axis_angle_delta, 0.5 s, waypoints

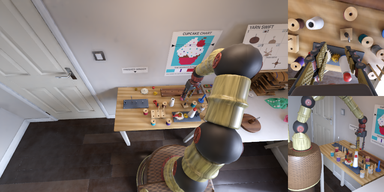R 548 -238 187, 0 1 -100, 16 -99 -1, 43. Base. Camera 49 180 978, 57 -7 -82, -12 -99 0

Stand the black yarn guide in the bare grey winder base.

position: 1.0 -4.4 -4.8; rotation: -0.21 -0.39 0.89 2.2; gripper: 3.0
